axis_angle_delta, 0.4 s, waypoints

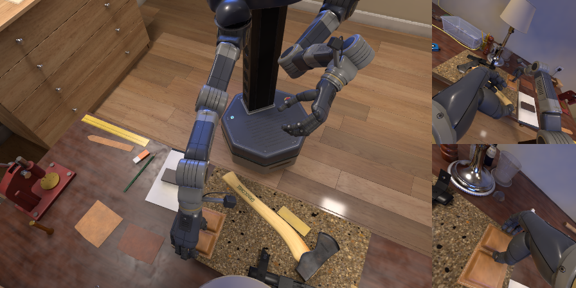R 694 -537 812, 0 9 -100, 78 -62 -6, 58, tips 16 10 124, 21 82 125, 4 83 125, -13 82 122, -28 80 110. L 523 -224 1022, -23 -86 -47, -97 22 8, 42, tips 14 -18 124, 21 -76 125, 4 -75 125, -13 -76 122, -28 -78 109. Camera 907 -488 1633, -52 10 -85, 30 95 -8

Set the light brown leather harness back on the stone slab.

right position: -1.5 1.1 4.1; rotation: -0.62 -0.79 -0.01 8.0; gripper: 5.7; thumb: -0.1 0.0 0.0; index: 0.0 0.0 0.0; middle: 0.0 0.0 0.0; ring: 0.0 0.1 0.0; little: 0.0 0.5 0.0
left position: 0.0 0.0 0.0; rotation: -0.62 0.33 0.71 0.1; gripper: 4.2; thumb: 0.0 0.1 0.0; index: 0.0 0.0 0.0; ring: 0.0 0.0 0.0; little: 0.0 0.0 0.0
